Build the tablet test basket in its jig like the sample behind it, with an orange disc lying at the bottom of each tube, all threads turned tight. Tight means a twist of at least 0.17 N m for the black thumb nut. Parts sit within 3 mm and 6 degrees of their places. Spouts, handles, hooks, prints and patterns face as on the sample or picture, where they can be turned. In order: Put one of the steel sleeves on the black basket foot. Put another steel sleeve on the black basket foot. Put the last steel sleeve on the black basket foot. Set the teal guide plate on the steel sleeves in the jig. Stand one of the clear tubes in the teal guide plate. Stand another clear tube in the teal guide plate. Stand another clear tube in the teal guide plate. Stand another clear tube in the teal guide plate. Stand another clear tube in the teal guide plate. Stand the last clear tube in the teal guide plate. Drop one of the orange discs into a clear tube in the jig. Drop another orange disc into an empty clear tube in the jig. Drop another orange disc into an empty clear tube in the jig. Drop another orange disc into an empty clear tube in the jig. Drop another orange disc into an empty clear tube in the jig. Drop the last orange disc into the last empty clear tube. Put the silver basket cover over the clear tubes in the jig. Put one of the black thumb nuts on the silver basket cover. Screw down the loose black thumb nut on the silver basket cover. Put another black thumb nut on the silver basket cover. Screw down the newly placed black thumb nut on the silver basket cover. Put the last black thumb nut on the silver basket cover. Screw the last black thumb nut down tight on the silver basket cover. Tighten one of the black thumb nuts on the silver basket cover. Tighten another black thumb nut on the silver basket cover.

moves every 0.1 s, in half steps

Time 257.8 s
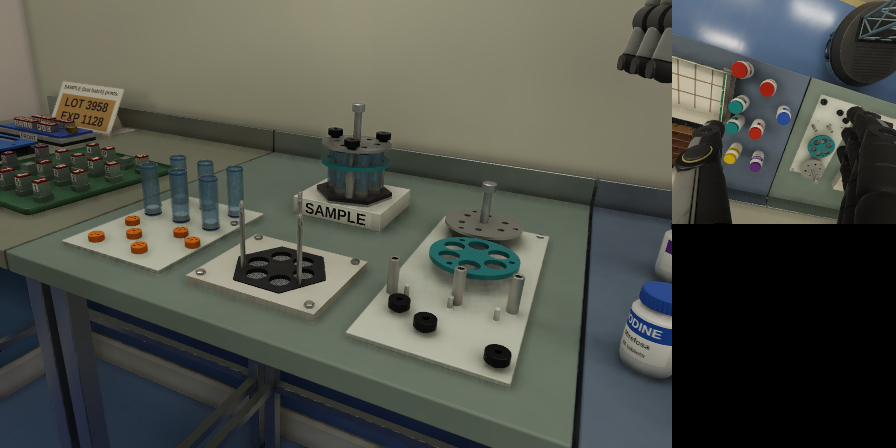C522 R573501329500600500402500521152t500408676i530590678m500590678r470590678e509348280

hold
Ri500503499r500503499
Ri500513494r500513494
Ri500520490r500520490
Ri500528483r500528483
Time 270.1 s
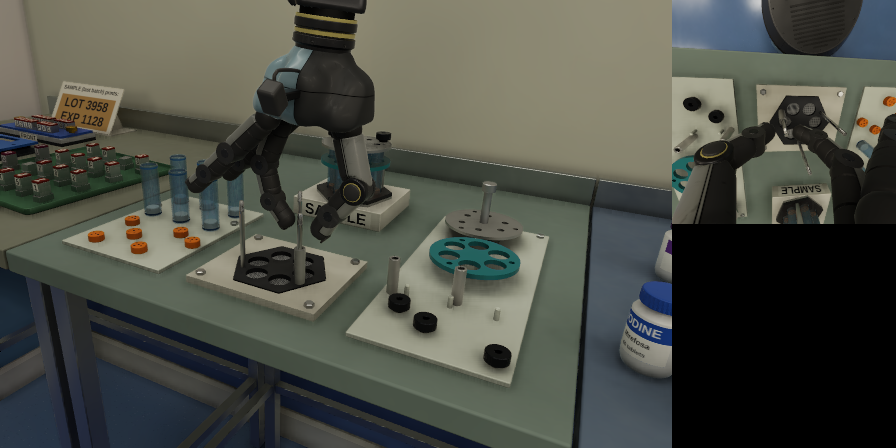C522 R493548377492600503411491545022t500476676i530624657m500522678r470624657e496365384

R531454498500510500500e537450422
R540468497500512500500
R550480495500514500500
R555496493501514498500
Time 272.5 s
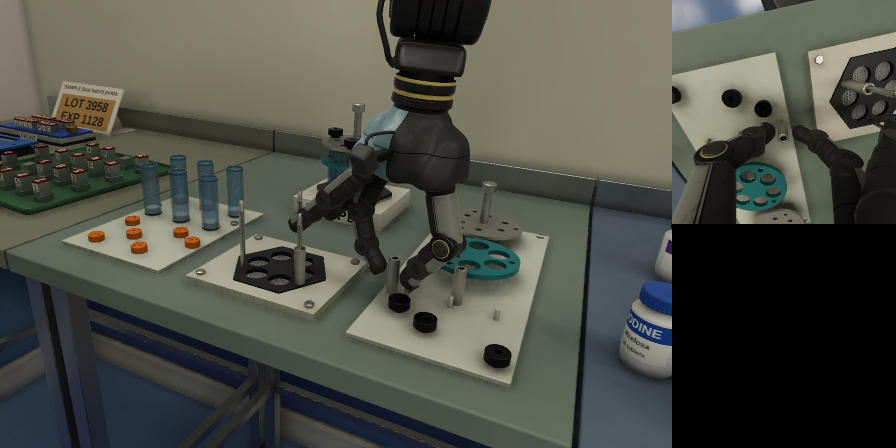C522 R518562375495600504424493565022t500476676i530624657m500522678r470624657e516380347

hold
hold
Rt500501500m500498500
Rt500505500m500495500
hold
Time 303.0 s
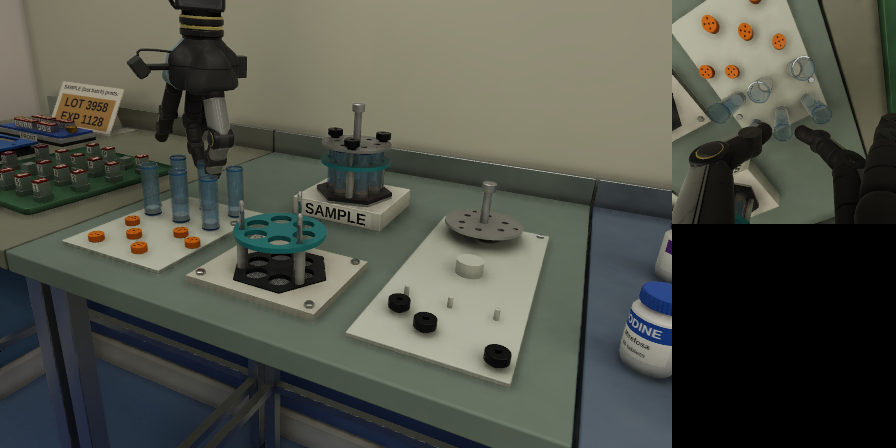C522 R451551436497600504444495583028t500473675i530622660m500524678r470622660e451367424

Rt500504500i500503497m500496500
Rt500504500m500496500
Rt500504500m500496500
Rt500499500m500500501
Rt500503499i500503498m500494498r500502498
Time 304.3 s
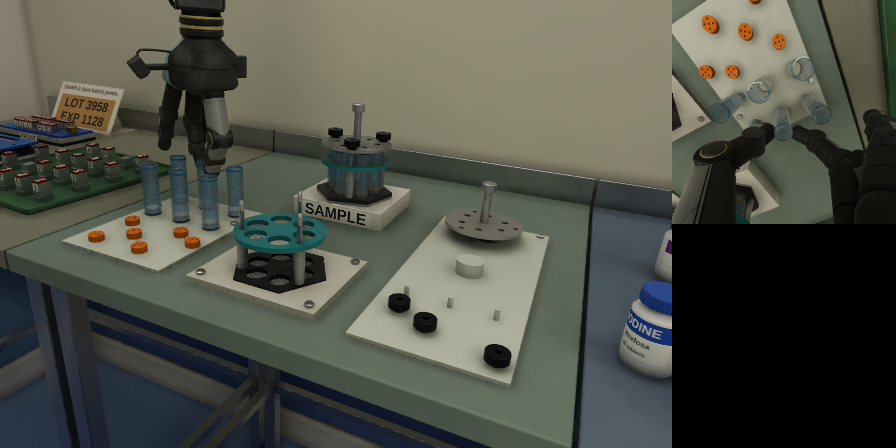C522 R451551436497600504444495583019t500477675i530607671m500519677r470608670e451367424

R501468498i500493504r500495503
R502442494
R509420484i500497501r500495503
R522416464i500497501
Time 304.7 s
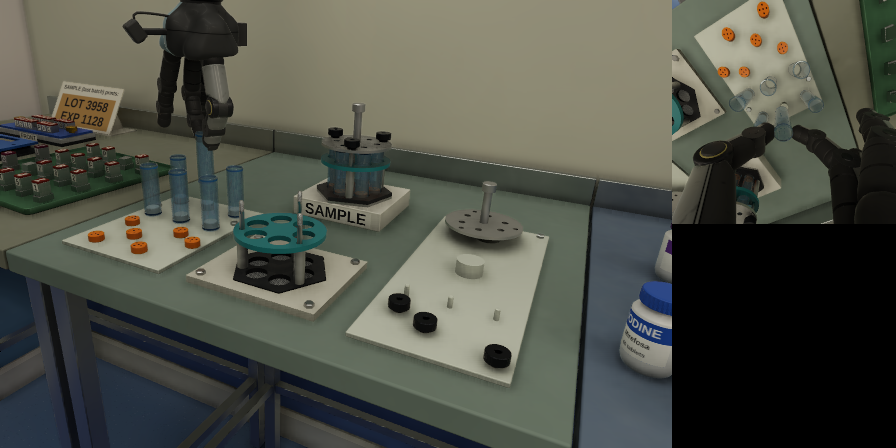C522 R452540435497600504444495583019t500477675i530601674m500519677r470603673e451356420

R536430441500502500500
R548454422500504500500i500496502r500498501
R555476410499504502500i500496502
R557488407499504502500
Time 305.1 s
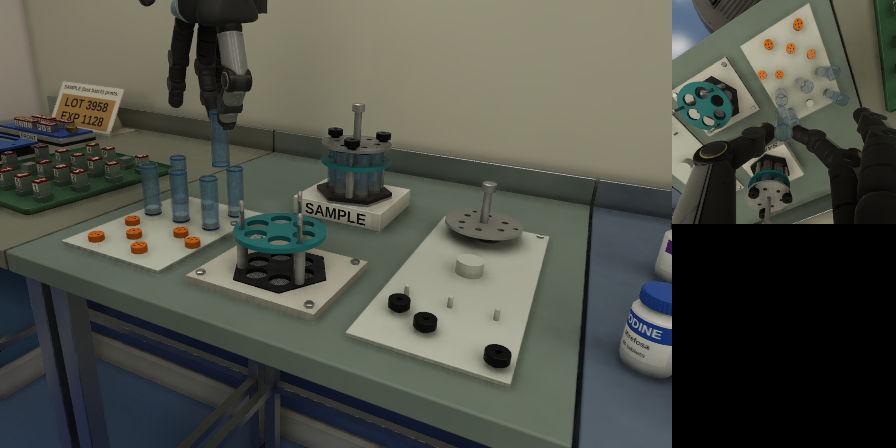C522 R463529417497600505446494584019t500477675i530597676m500519677r470601674e459344411

R558494403500506500500
R557496405
R557496405498504499500
R557496405497504501500
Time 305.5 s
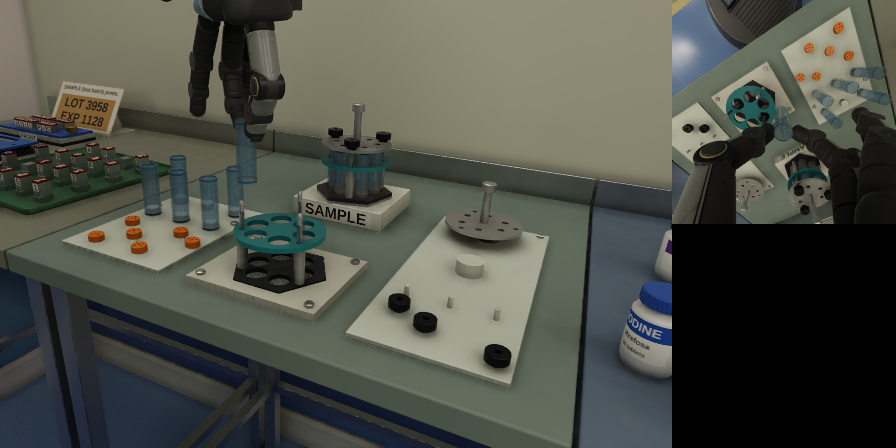C522 R475528396498600505449495586019t500477675i530596676m500519677r470601674e471343402

R557496405500504500500e557498446
R551504415500504500500e549508456
R539522432498504499500
R527536457
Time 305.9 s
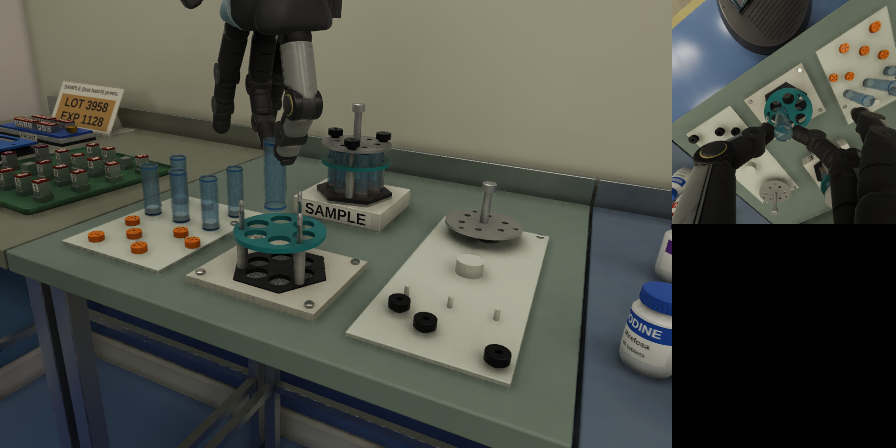C522 R485531379497600505451495587019t500477675i530596676m500519677r470601674e483346392

R512544481
R503536497500500500500
hold
R498502499
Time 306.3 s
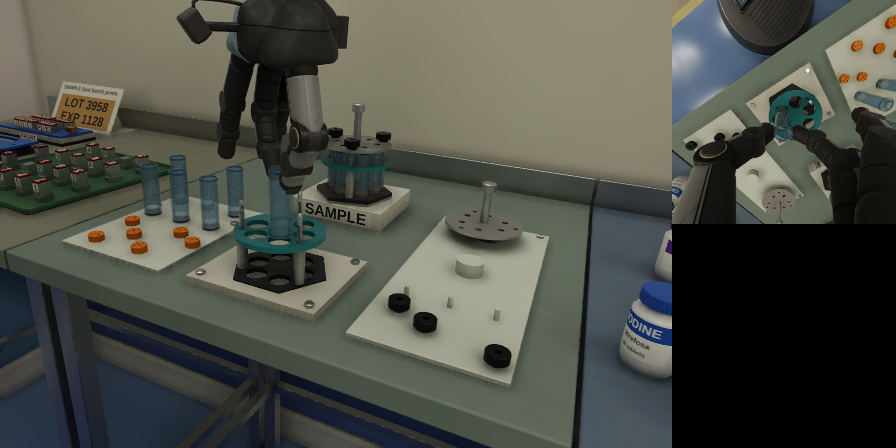C522 R486536378497600505451495587019t500477675i530596676m500519677r470601674e485353393

hold
hold
R500504500
R498510499
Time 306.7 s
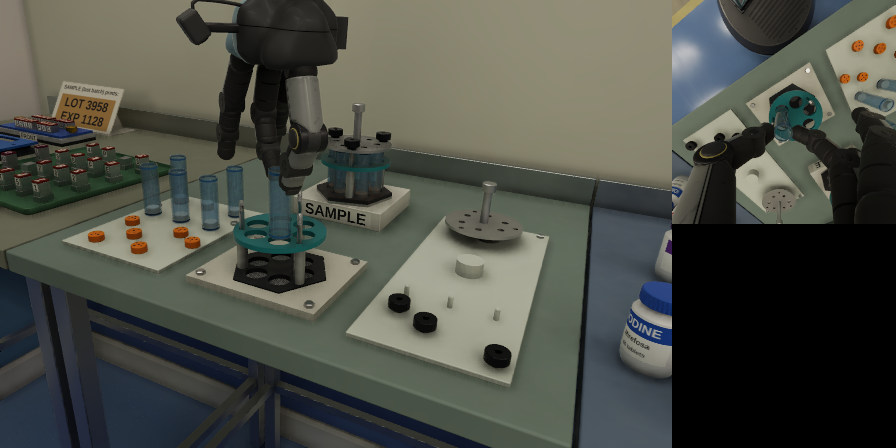C522 R486537378497600505451495587019t500477675i530596676m500519677r470601674e485353393

R498514499
R500514500
hold
R500502500
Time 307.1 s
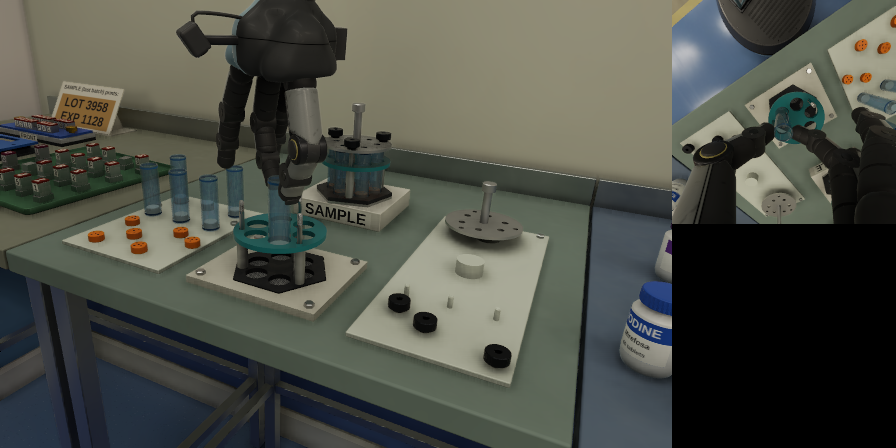C522 R486539378497600505451495587019t500477675i530596676m500519677r470601674e485356394

hold
hold
R500518500
R500538500
R500548500
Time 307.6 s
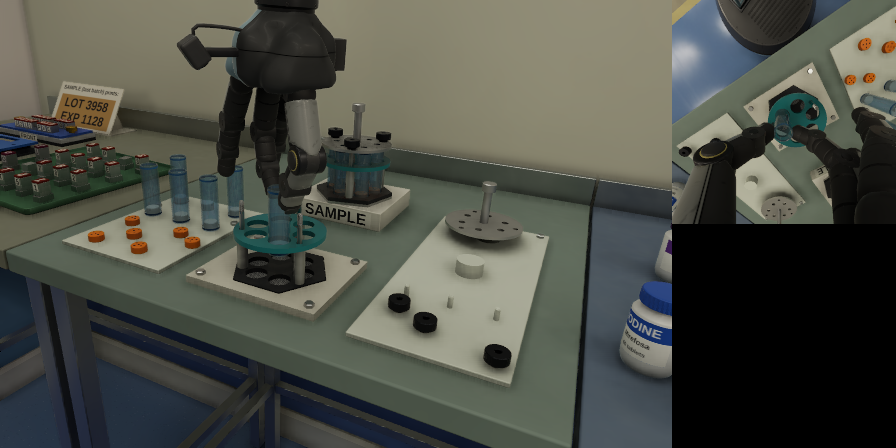C522 R486543378497600505451495587019t500477675i530596676m500519677r470601674e486360396

R500548500
R499536497
R501524498
R500512500
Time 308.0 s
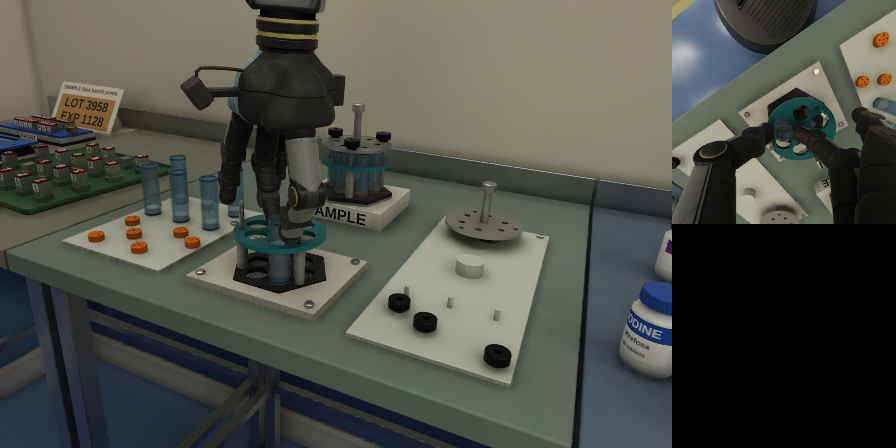C522 R486551378497600504451495587019t500477675i530596676m500519677r470601674e486369397

hold
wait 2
Rt500505498m500492497r500499500
Rt500499500m500499500r500499500
Rm500501500r500501500
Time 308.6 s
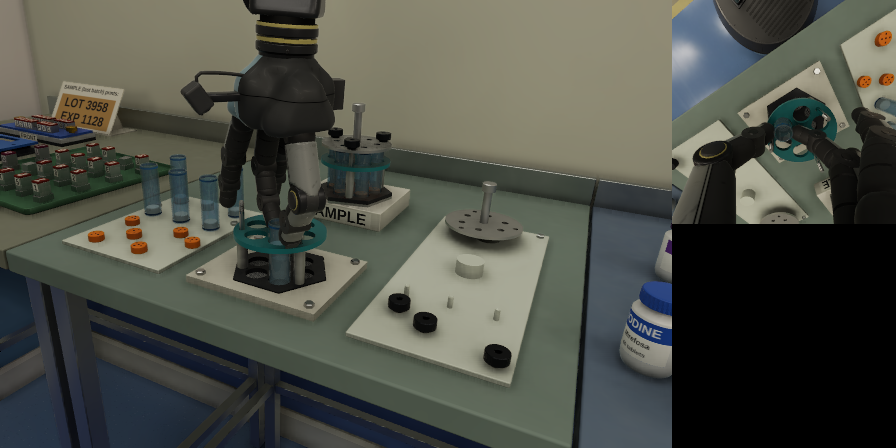C522 R486552378497600505451495587021t500475675i530596676m500520678r470600674e486369398

Rr500501500
Rt500499500m500501500
hold
Rt500496500m500503500
hold
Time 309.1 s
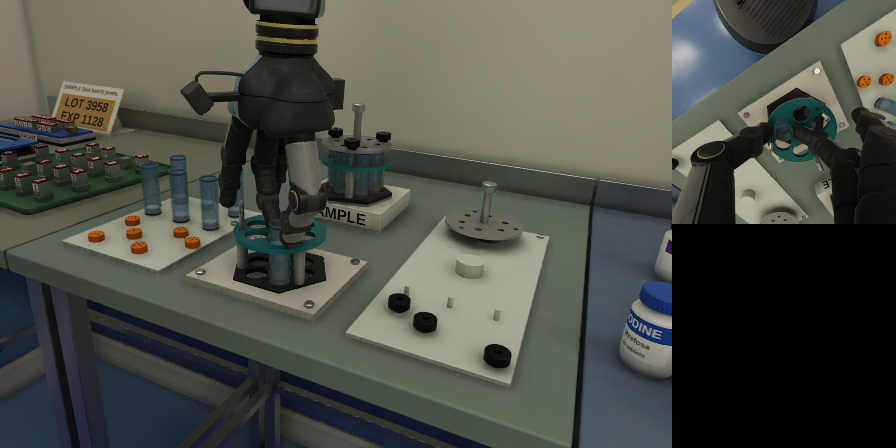C522 R486552378497600505451495587026t500473675i530596676m500523678r470601674e486369398

Ri500507497m500504500r500506497
Rt500499500i500517491m500503500r500512492
R500488500i500517490r500511492
R500468500i500513491m500502500r500515488
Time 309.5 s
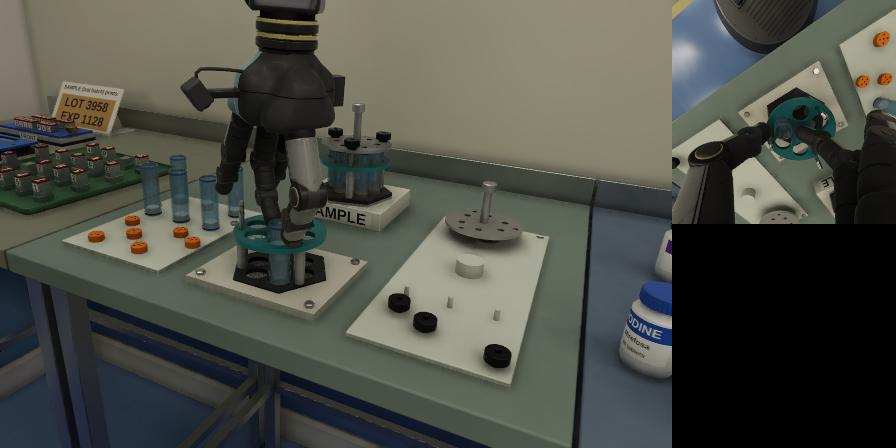C522 R486550378497600505451495587031t500471675i530611668m500526678r470608670e486368398

R497452507500498500500i500506495r500516487
R489446521500492500500i500507495
R480456548500484500500i500515487
R468478577500474500500i500514489r500507494
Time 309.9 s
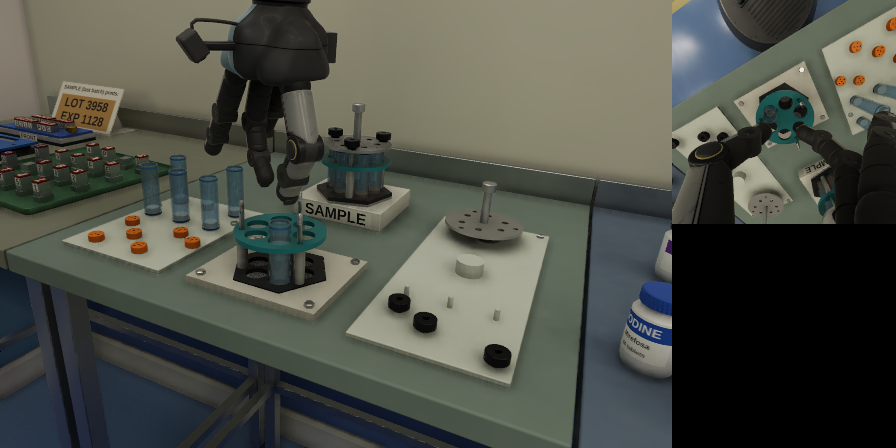C522 R483540385497600505444495583032t500471675i530618663m500527678r470619662e482357398

R459498598500468500500
R458506604500466500500i500505496
R457508601500466500500
R459506602500466500500
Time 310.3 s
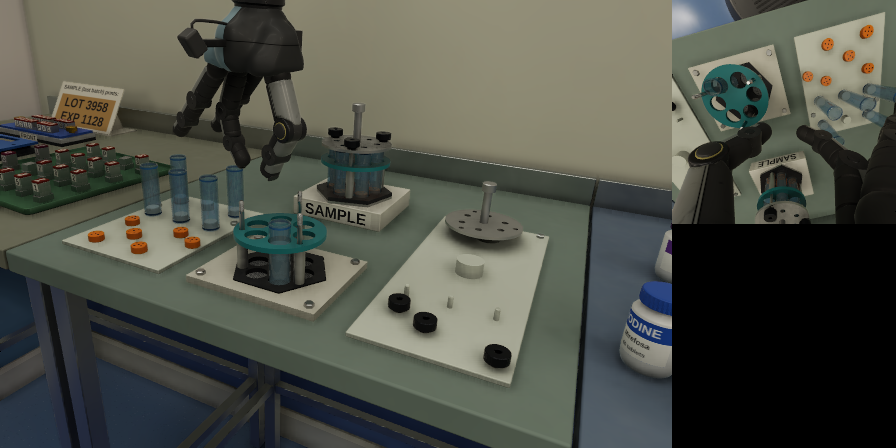C522 R475541404496600504427495568032t500471675i530625657m500527678r470624658e472356407

R457506603500466500500
R457506601500466500500i500502498
R464508587500470500500
R476510563502480501500
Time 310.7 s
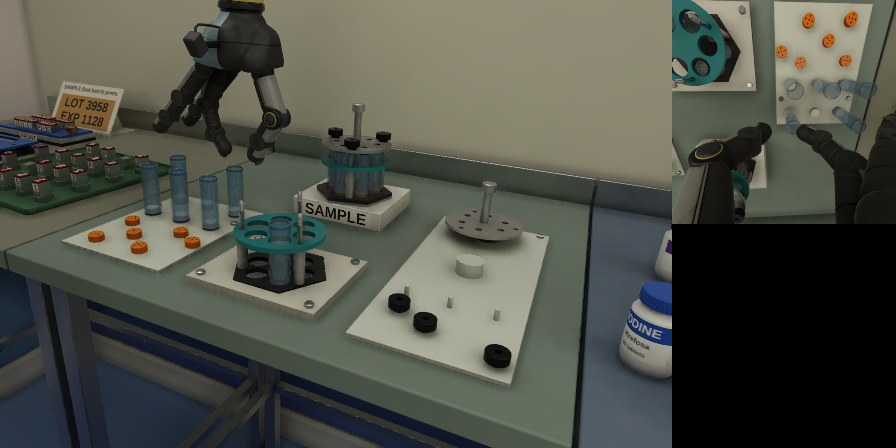C522 R466542425496600502412496548032t500471675i530623659m500527678r470624658e468358411

R486508538502488501500
R494504515
hold
hold
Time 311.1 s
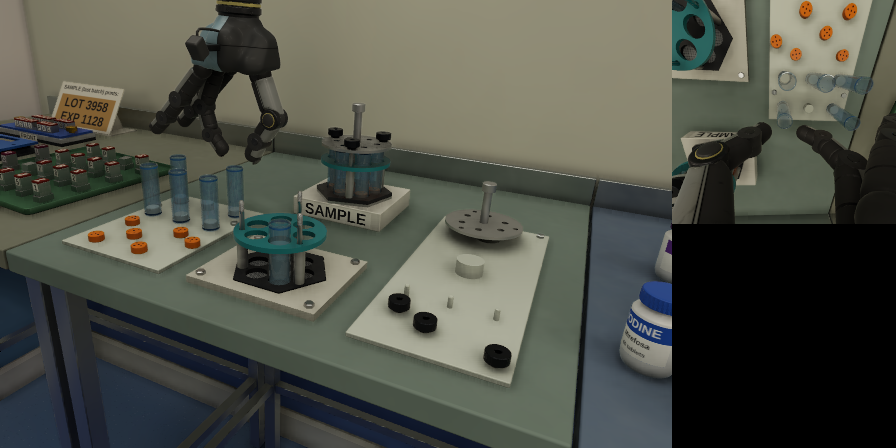C522 R464544430496600502410495543032t500471675i530623659m500527678r470624658e469360411

hold
R496514498
R493530497
R494536500
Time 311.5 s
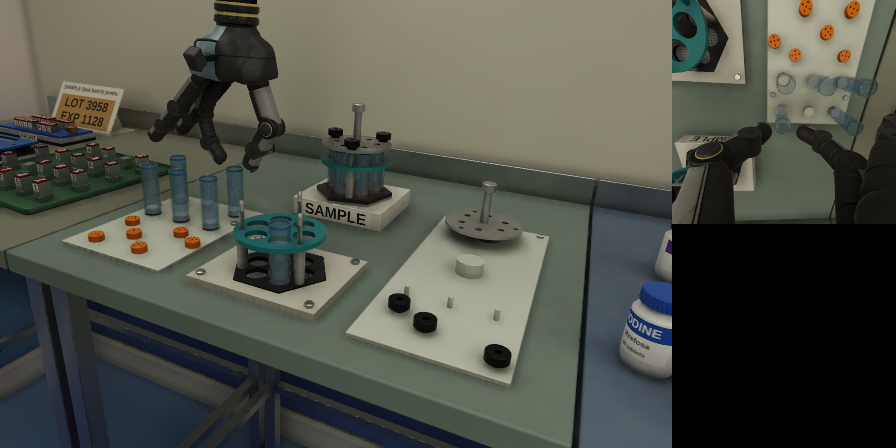C522 R463548430495600502410495543032t500471675i530623659m500527678r470624658e467363413

R498532499
R501520498
hold
hold
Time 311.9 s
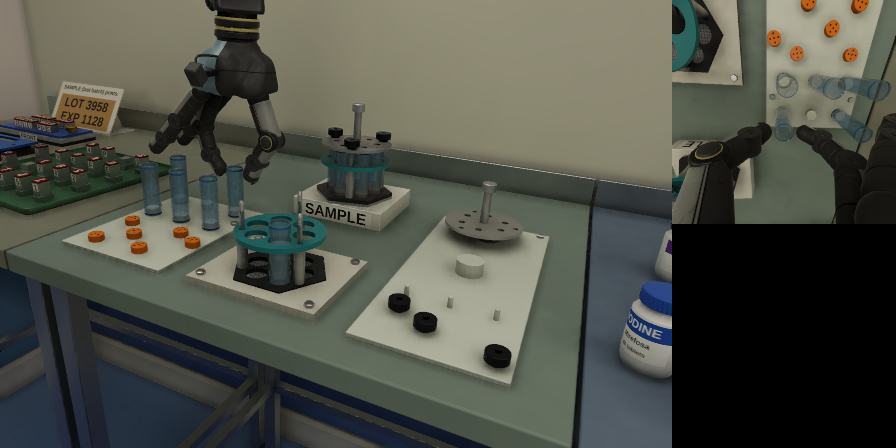C522 R463551430495600503410495543032t500471675i530623659m500527678r470624658e467367414

R498500499
Ri500502498m500499500
Rt500504500m500496500
hold
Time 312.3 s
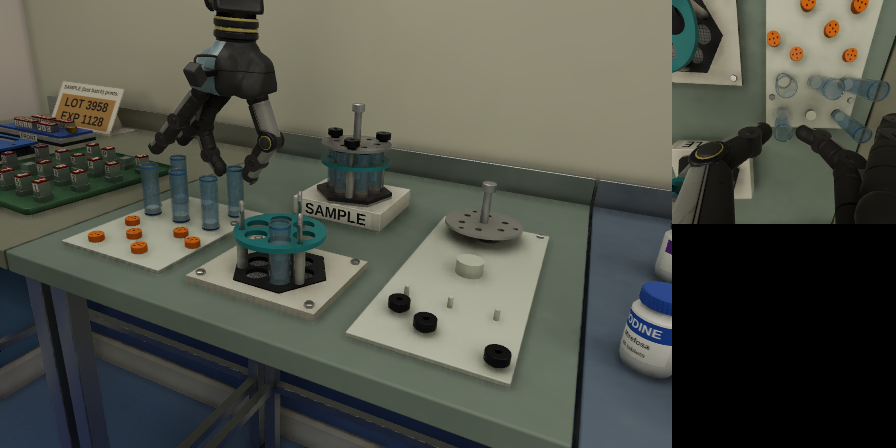C522 R463551430496600503410495543029t500473675i530622659m500525678r470624658e466367415

Rm500496500
Rt500504500m500496500
Rm500496500
Rt500504500m500495500
Rt500501500i500502498m500496499
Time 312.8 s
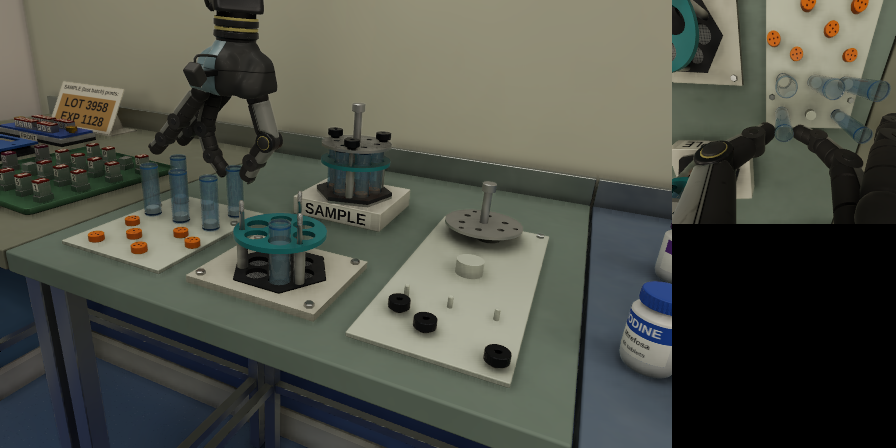C522 R463551430496600503410495543022t500476676i530622659m500521678r470624658e466367415

Rt500505498i500499501m500490496r500497502
Rt500510496i500495504m500484493r500493506
Ri500492506m500484494r500490508
Rt500511496i500491507m500484494r500492506
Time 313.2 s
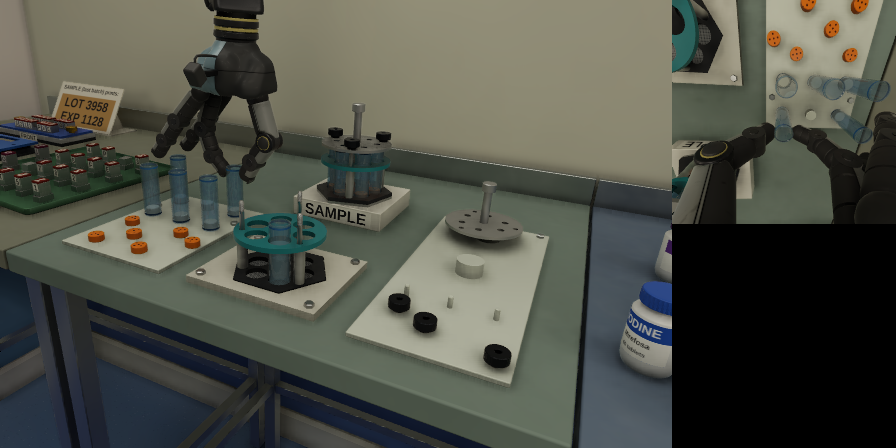C522 R463551430496600503410495543019t500477675i530616665m500520677r470613667e466367415

Ri500492506r500494504
Ri500492505
Ri500495503r500500499
R500496500i500496503
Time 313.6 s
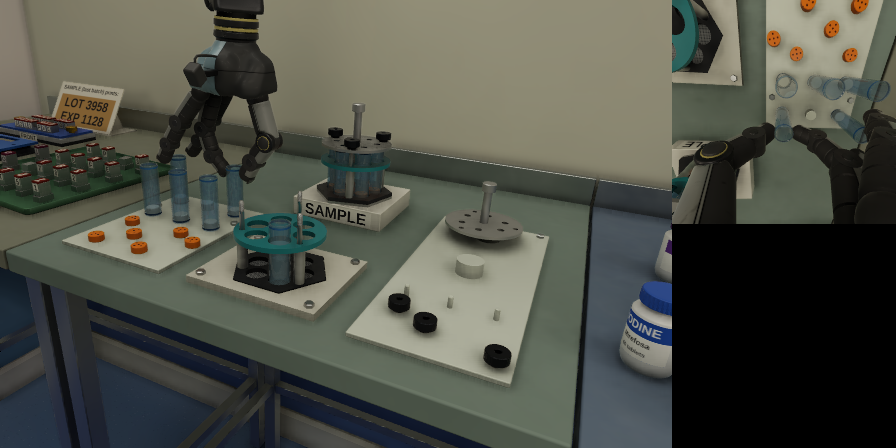C522 R463551430496600502410495543019t500477675i530607670m500520677r470604673e466367415

R500478500i500494503r500504498
R502460496i500496502
R514448478i500501499
R527446455
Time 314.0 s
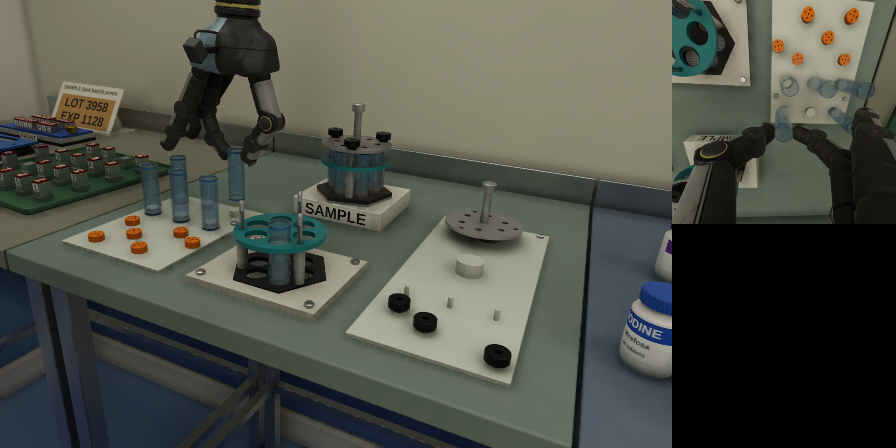C522 R465543427496600503410495543019t500477675i530600675m500520677r470608670e467360412

R541450433r500499500
R553458416
R556462408r500497502
R556462408r500495503
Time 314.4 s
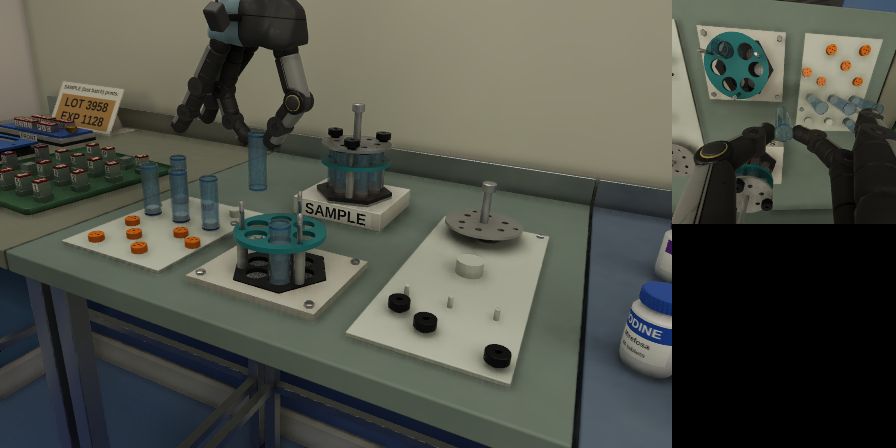C522 R475534412496600503410495543019t500477675i530603673m500520677r470606671e474350403

R556460408
R555462410r500498501
R555470410r500499500
R551482415
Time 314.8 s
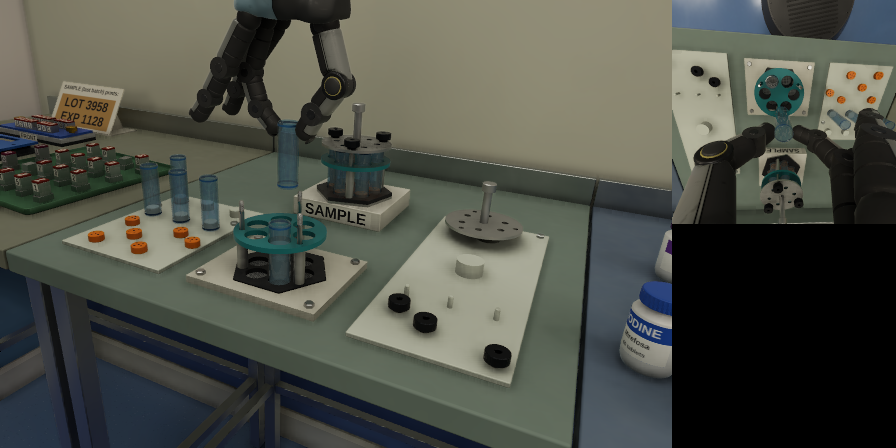C522 R488526390496600503410495543019t500477675i530603673m500520677r470602674e485342388

R539512438r500498501
R522542464r500496502
R509554484
R503548497
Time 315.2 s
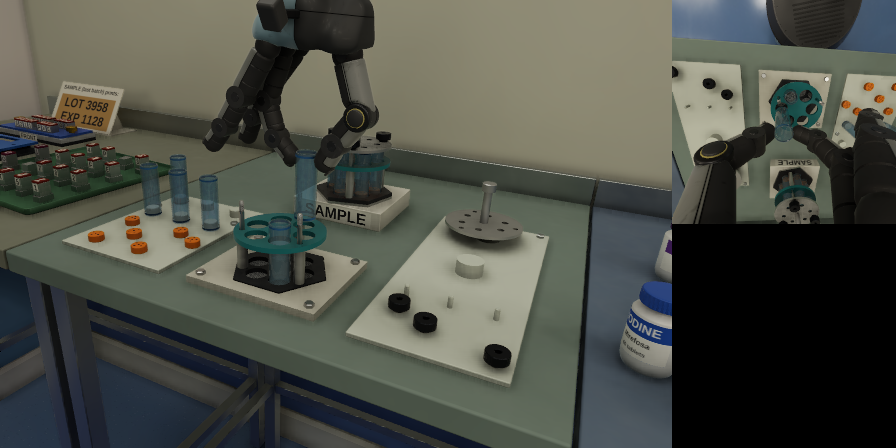C522 R493533383495600503410495543019t500477675i530603673m500520677r470598675e490348385

R501528498
R500508500500500500500
Rr500498500
hold
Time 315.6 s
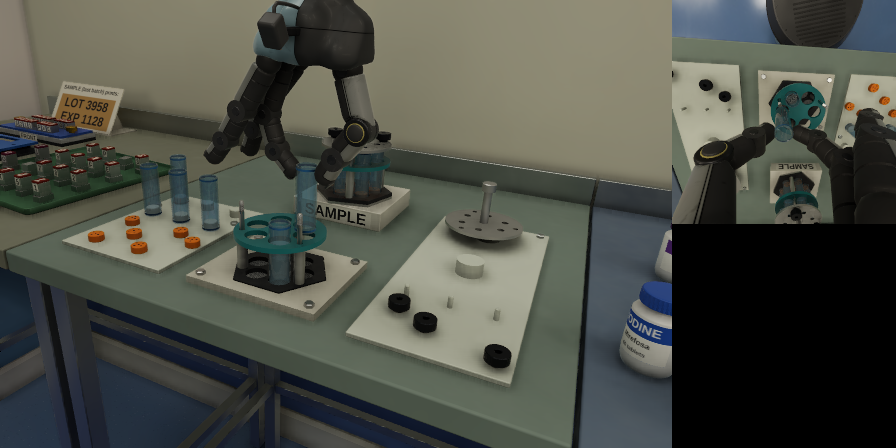C522 R493537382495600503410495543019t500477675i530603673m500520677r470596676e490352387

Rr500498501
R498504499
R498508499e491510516
R500512500e494514515
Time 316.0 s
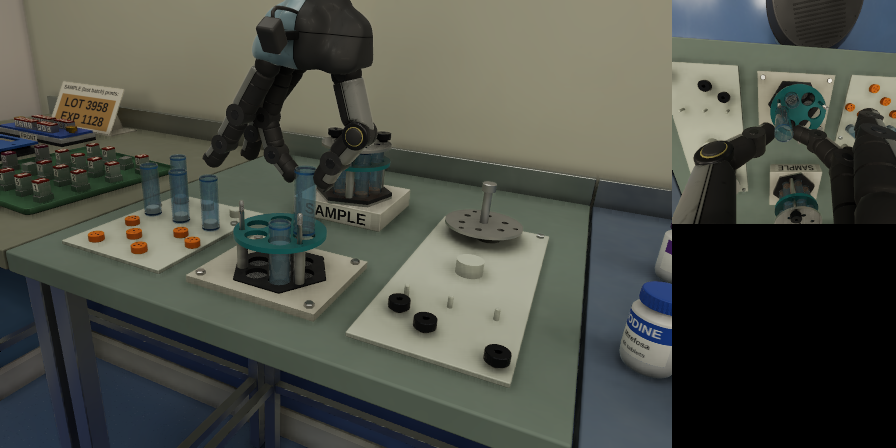C522 R492538382495600502410494543019t500477675i530603673m500520677r470595676e489353388

R499514502
hold
hold
R500500500
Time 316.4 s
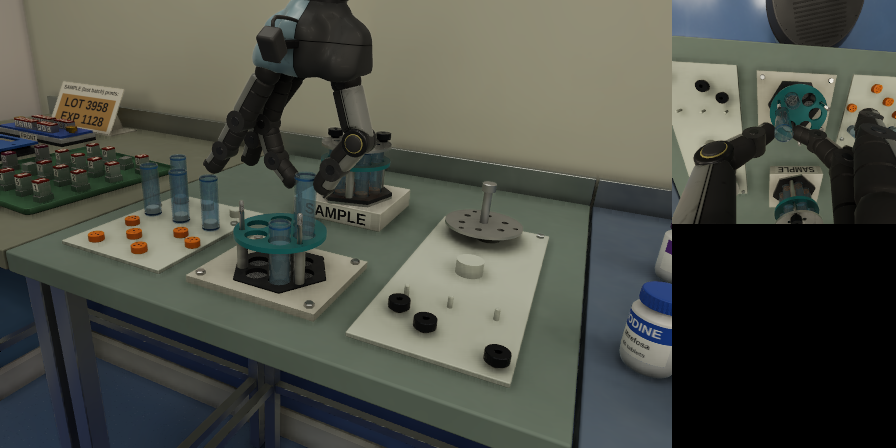C522 R493539383495600502410495543019t500477675i530603673m500520677r470595677e489355390

hold
R500504500
R500518500
R500534500
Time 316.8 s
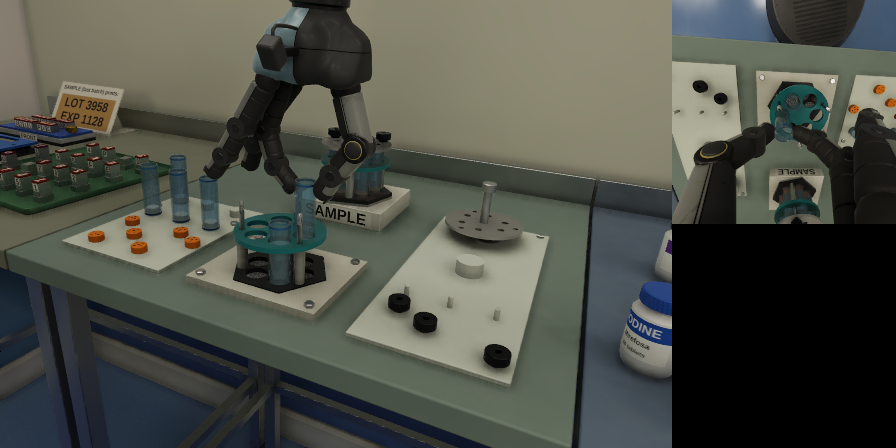C522 R492542382495600502410495543019t500477675i530603673m500520677r470595677e489357390

R500546500
R500548500
R500536500
R498522499
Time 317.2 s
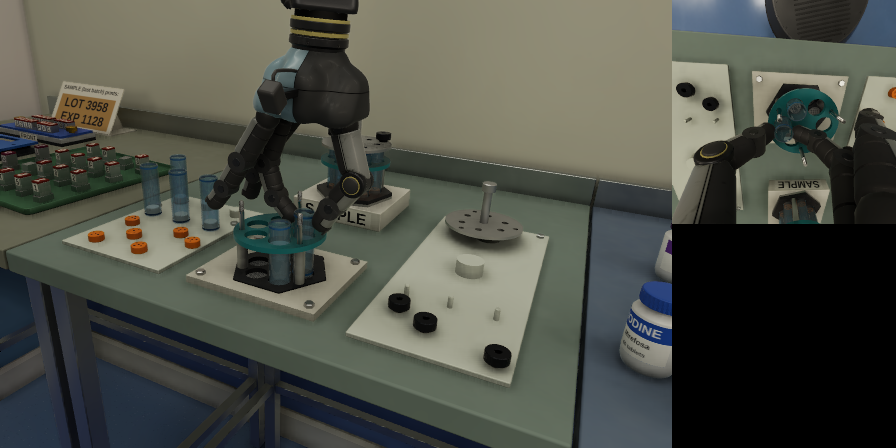C522 R492550382495600502410494543019t500477675i530603673m500520677r470595677e489366394

R500510500
R500504500
hold
hold
Rt500508497i500504498m500488496
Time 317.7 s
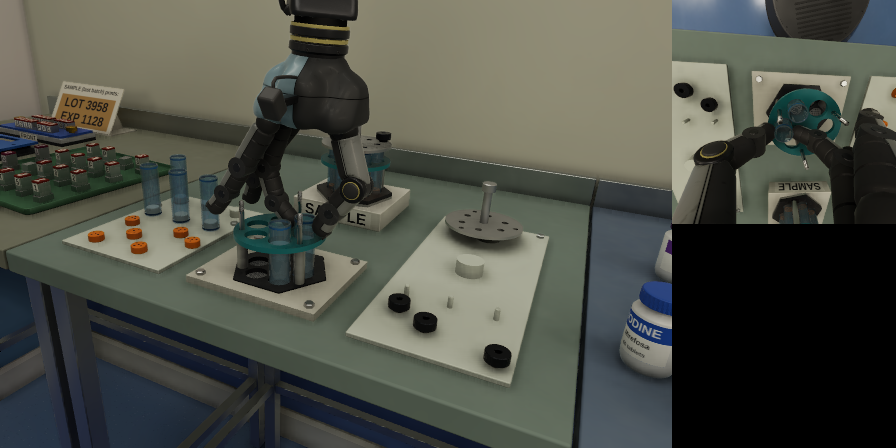C522 R493552383495600502410495543019t500477675i530603673m500520677r470595677e488368395

Rt500503499i500501499m500496499
Rt500499500i500499500m500501500
Ri500499501
Rt500499500i500496502
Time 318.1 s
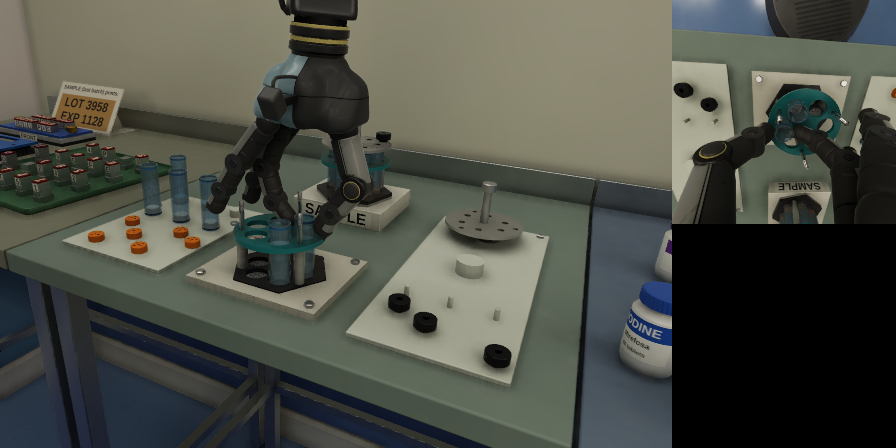C522 R493552383495600502410495543023t500476675i530603673m500522678r470595677e488368395

Rt500499500m500500499
Rt500496500i500501500m500503500r500504498
Rt500496500i500502499m500504500
Ri500503499r500505498
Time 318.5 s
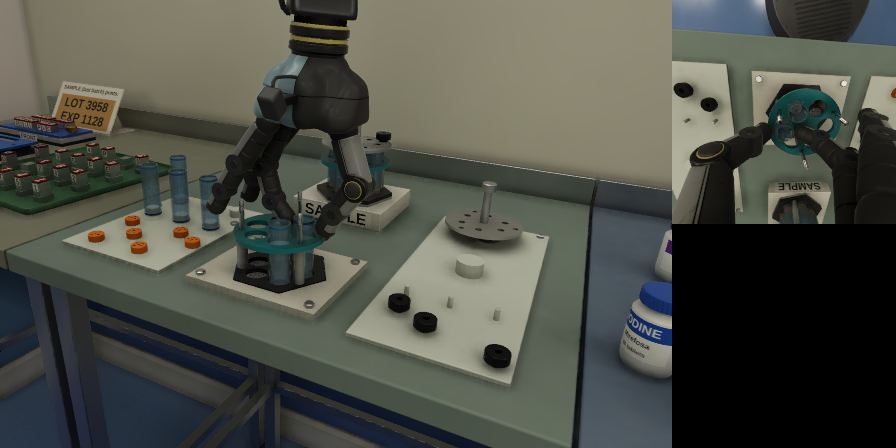C522 R493552383495600502410495543028t500473675i530602674m500524677r470597675e488368395

Ri500513491r500515491
R500498500i500517488m500502500r500516490
R500482500r500519487
R497464501i500511491r500514490
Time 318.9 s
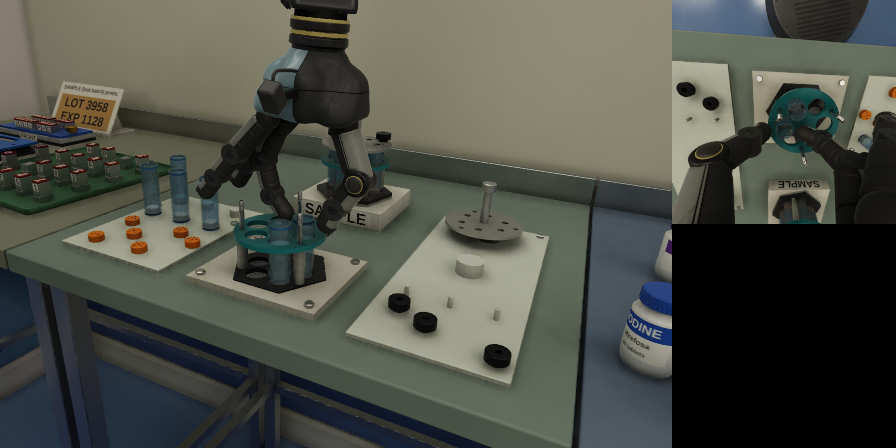C522 R493549383495600503410495543032t500471675i530618663m500527678r470617663e488366394

R486454512500494500500i500507494r500509492
R472454525500486500500r500505496
R453470545500476500500i500503497r500502498
R436488560498470499500r500505496
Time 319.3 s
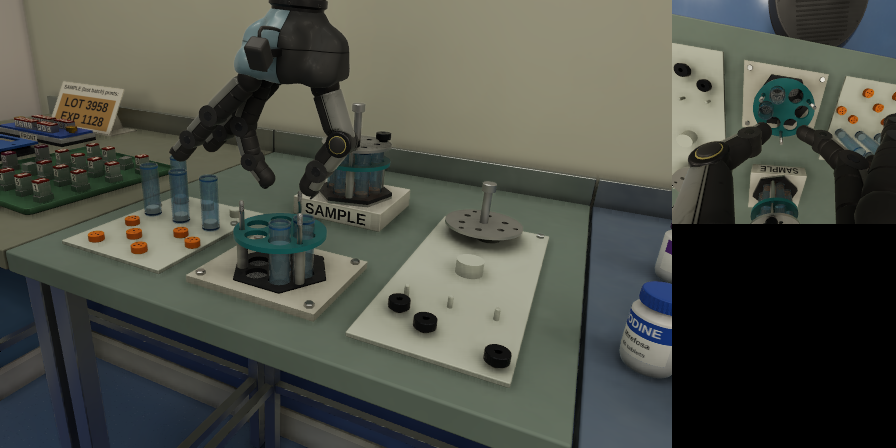C522 R487542388495600503406494534032t500471675i530624658m500527678r470621660e482358399

R428496567498466499500
R428496569500464500500r500502498
R428498568500464500500
R428498567500466500500
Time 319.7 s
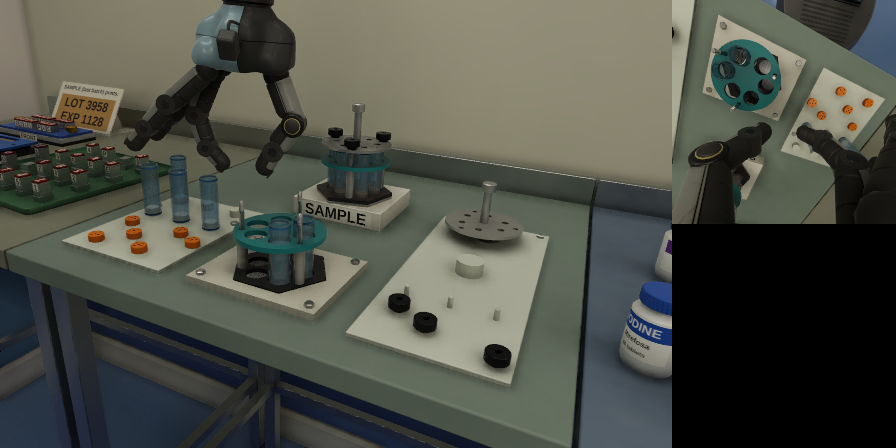C522 R471541402495600501400495509032t500471675i530625657m500527678r470624657e464357413

R430498568500466500500
R434500564500468500500
R453510545500478500500
R474522526500486500500
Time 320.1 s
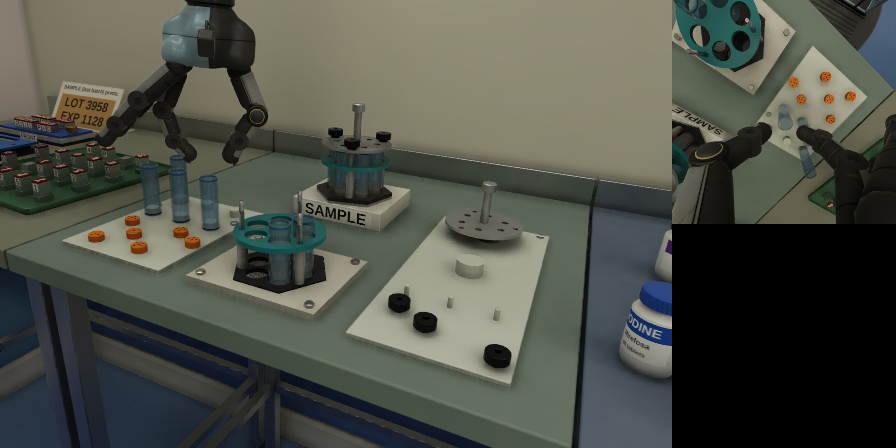C522 R457542416495600499401495485032t500471675i530625657m500527678r470624657e452357421

R490518509
hold
hold
hold
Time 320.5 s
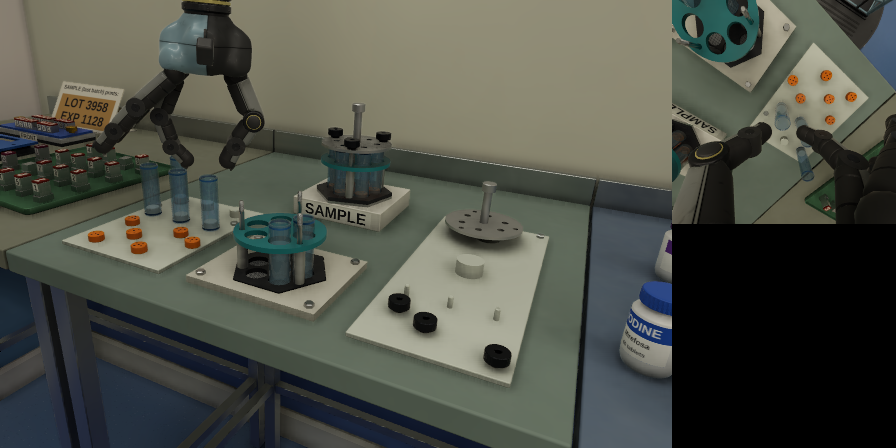C522 R456544416495600499401495484032t500471675i530625657m500527678r470624657e450359422

hold
hold
R500514500
R500530500
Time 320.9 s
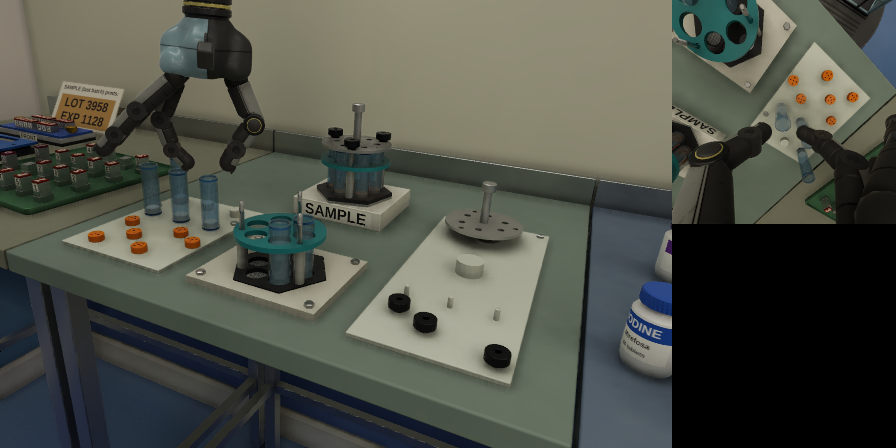C522 R456545417495600499401495484032t500471675i530625657m500527678r470624657e450360423

R499536502
R499532502
R500520500
hold
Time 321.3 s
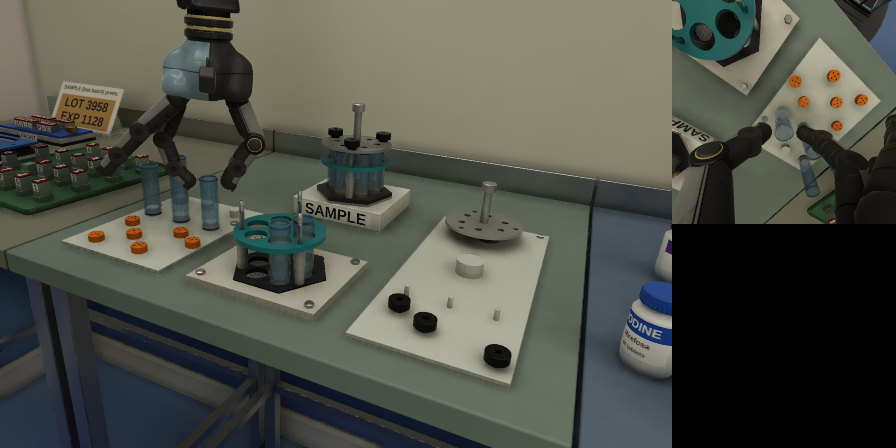C522 R457551417495600499401495484032t500471675i530625657m500527678r470624657e449367425

hold
hold
Rt500502500m500498500
Rt500504500m500496500
hold
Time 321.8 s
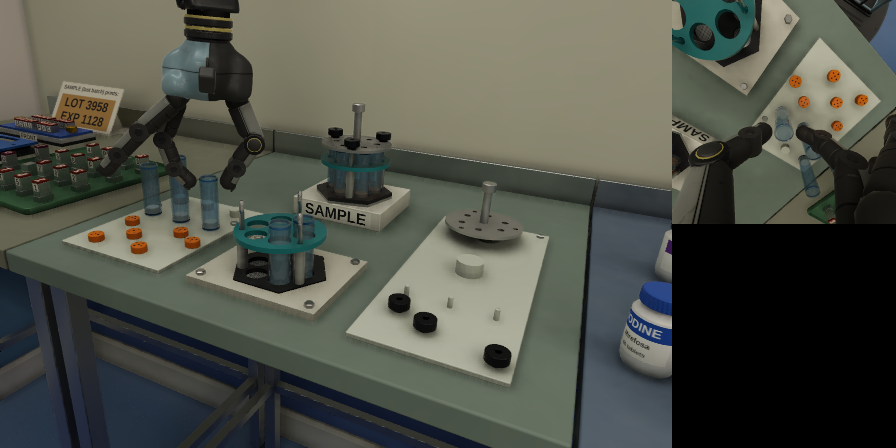C522 R456551417495600499401495484029t500473675i530625657m500525678r470624657e449367425

Rt500504501m500496501
Rt500504501m500496501
Rt500504500m500496500
Rt500501500m500498500
Rt500504498i500498502m500493497r500499501
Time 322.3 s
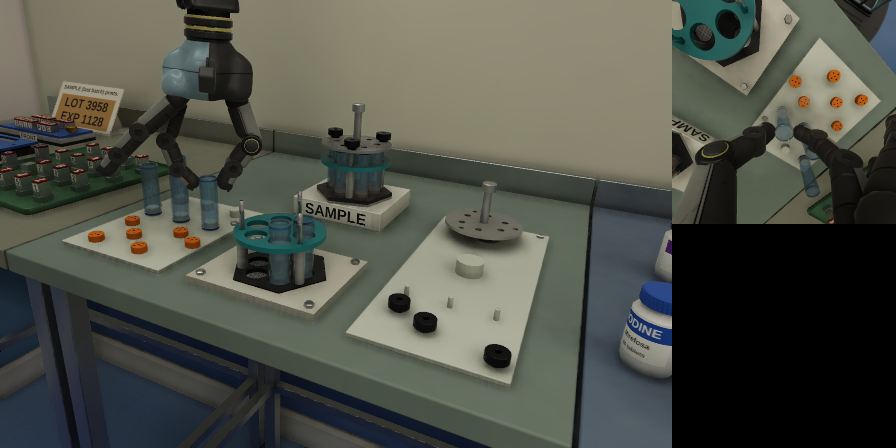C522 R456551417495600499401495484022t500477676i530625657m500522679r470624657e449367425

Rt500508497i500494505m500486495r500494505
Rt500512496i500493506m500481493r500493506
Ri500492506r500492506
Ri500492506r500492506
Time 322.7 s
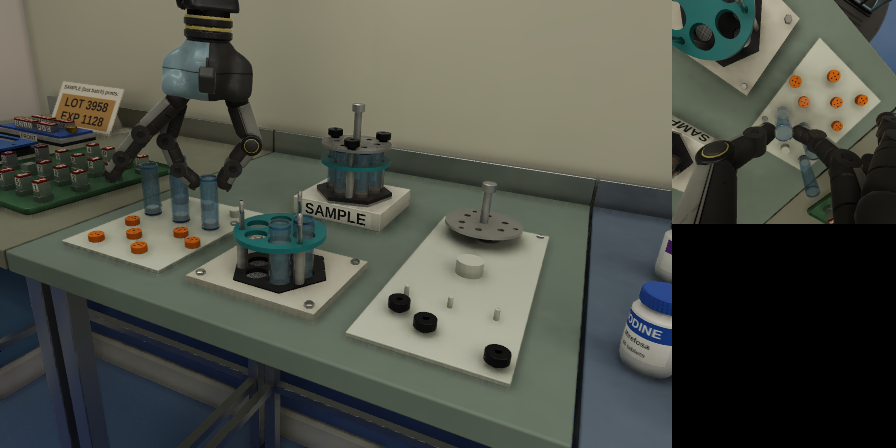C522 R456551417495600499401495484019t500478676i530617663m500520678r470616664e449367425

Ri500492506r500492506
Ri500492505r500492505
Rt500511496i500492505r500492505
R500490500i500492505r500492505
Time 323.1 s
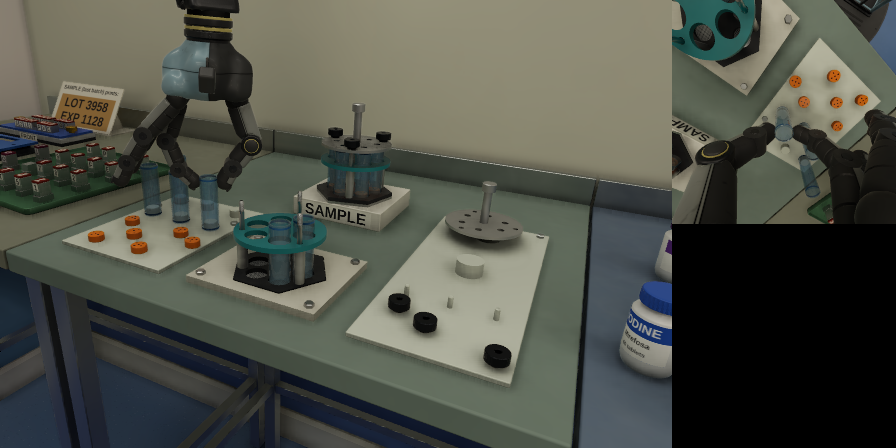C522 R456551417495600499401495484019t500478676i530608669m500520678r470608670e449367425

R500472500i500492505r500492505
R513454490i500492504r500492504
R534442475i500493504
R552440459499500502500i500494503r500496502e570438442
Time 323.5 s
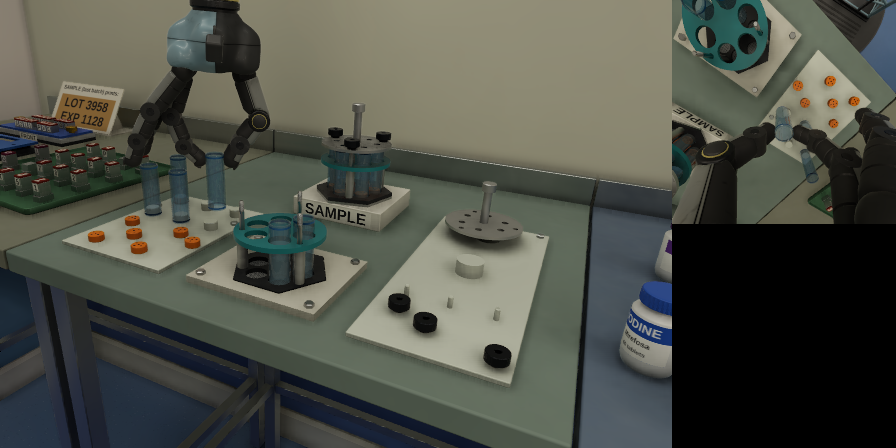C522 R461541413496600499401496484019t500478676i530598675m500520678r470598675e452358421

R563440453r500496502e588438424
R566444452e589442418
R560450456e573450424
R551456461e545458445
